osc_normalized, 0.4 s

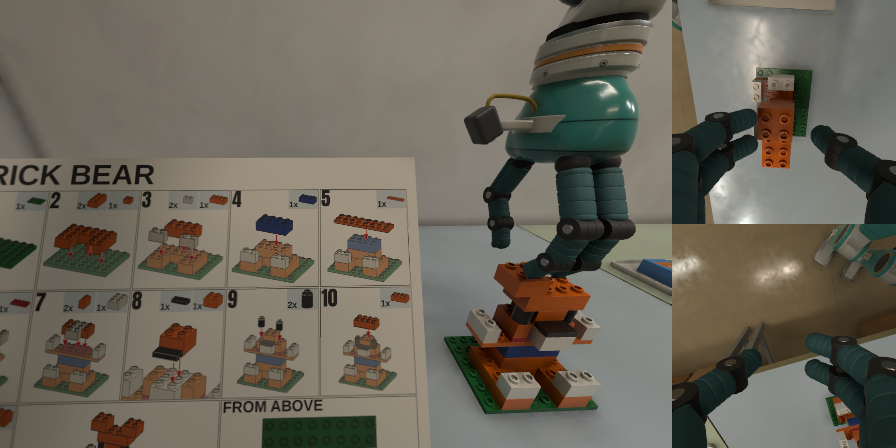R 333 -238 216, -1 0 -100, -52 86 1, 34, tips 0 -26 145, 12 25 147, -12 24 146. L 454 71 177, -3 -3 -100, 69 72 -4, 41, tips 0 30 145, 12 -29 147, -12 -28 147. Base. Head 45 23. Camera 174 65 290, 65 65 -39, 70 -71 0

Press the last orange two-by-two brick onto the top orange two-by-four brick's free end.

[0.000, 0.000, 0.000, 0.000, 0.000, 0.000, 0.46, 0.000, 0.000, 0.000, 0.000, 0.000, 0.000, 0.000, 0.000, 0.000, 0.218, 0.501, 0.039, 0.004, -0.001, -0.130, 0.29, 0.000, 0.000, 0.000, 0.000, 0.000, 0.000, 0.000, 0.000, 0.000, 0.000, 0.000, 0.000, 0.000, 0.000]
